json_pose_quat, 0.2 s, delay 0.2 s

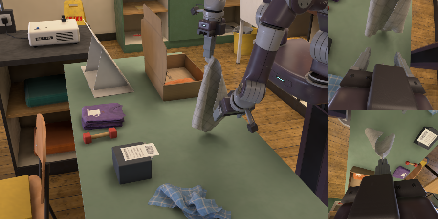R 370 -53 339, 8 0 -100, 81 58 6, 2. L 357 112 180, -1 -70 -72, -100 1 1, 70. Base. Camera 847 1189 815, -22 -86 -47, -97 25 -1
{"right": {"position": [0.370, -0.053, 0.339], "rotation": [0.035, 0.458, 0.888, 0.017], "gripper": 0.002}, "left": {"position": [0.357, 0.112, 0.180], "rotation": [0.269, 0.654, -0.657, 0.262], "gripper": 0.070}, "base": [0.000, 0.000, 0.000]}

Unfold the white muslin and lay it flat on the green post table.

{"right": {"rotation": [0.035, 0.459, 0.888, 0.017], "gripper": 0.000}, "left": {"position": [0.363, 0.106, 0.175], "rotation": [0.268, 0.653, -0.658, 0.262]}}
